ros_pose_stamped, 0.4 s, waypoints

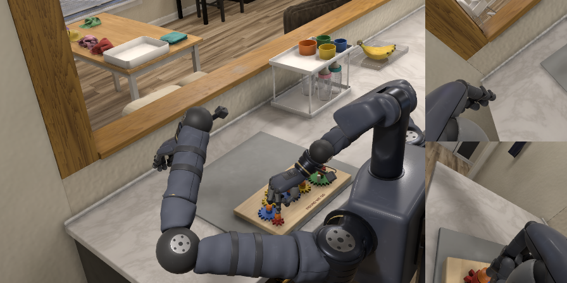R 390 -79 76, 16 23 -96, 54 80 28, 0, tips 21 44 80, 17 48 125, 6 43 75, -10 40 67, -22 39 60. L 538 160 320, 1 0 -100, -99 13 -1, 96, tips 15 12 123, 21 -106 124, 4 -106 125, -13 -107 122, -28 -104 102. Base. Camera -274 998 1109, 55 -66 -52, -80 -59 -10
right_pose: {position: {x: 0.3905, y: -0.0795, z: 0.0759}, orientation: {x: 0.289, y: 0.947, z: 0.133, w: 0.043}}
right_gripper: {position: 0.0000}
right_thumb: {thumb_x: 0.0211, thumb_y: 0.0442, thumb_z: 0.0802}
right_index: {index_x: 0.0172, index_y: 0.0483, index_z: 0.1246}
right_middle: {middle_x: 0.0058, middle_y: 0.0433, middle_z: 0.0745}
right_ring: {ring_x: -0.0103, ring_y: 0.0401, ring_z: 0.0666}
right_little: {little_x: -0.0224, little_y: 0.0387, little_z: 0.0598}
left_pose: {position: {x: 0.5384, y: 0.1602, z: 0.3197}, orientation: {x: -0.658, y: 0.753, z: -0.003, w: 0.001}}
left_gripper: {position: 0.0960}
left_thumb: {thumb_x: 0.0151, thumb_y: 0.0120, thumb_z: 0.1231}
left_index: {index_x: 0.0211, index_y: -0.1057, index_z: 0.1242}
left_middle: {middle_x: 0.0040, middle_y: -0.1062, middle_z: 0.1253}
left_ring: {ring_x: -0.0125, ring_y: -0.1069, ring_z: 0.1215}
left_little: {little_x: -0.0281, little_y: -0.1044, little_z: 0.1022}
base: {forward: 0.0000, left: 0.0000, turn_left: 0.000}

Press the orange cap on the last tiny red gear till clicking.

right_pose: {position: {x: 0.3906, y: -0.0810, z: 0.0963}, orientation: {x: 0.291, y: 0.949, z: 0.117, w: 0.036}}
right_thumb: {thumb_x: 0.0213, thumb_y: 0.0445, thumb_z: 0.0803}
right_index: {index_x: 0.0176, index_y: 0.0470, index_z: 0.1238}
right_middle: {middle_x: 0.0059, middle_y: 0.0434, middle_z: 0.0752}
right_ring: {ring_x: -0.0104, ring_y: 0.0401, ring_z: 0.0665}
right_little: {little_x: -0.0224, little_y: 0.0389, little_z: 0.0601}
left_pose: {position: {x: 0.5399, y: 0.1592, z: 0.3199}, orientation: {x: -0.658, y: 0.753, z: -0.002, w: 0.001}}
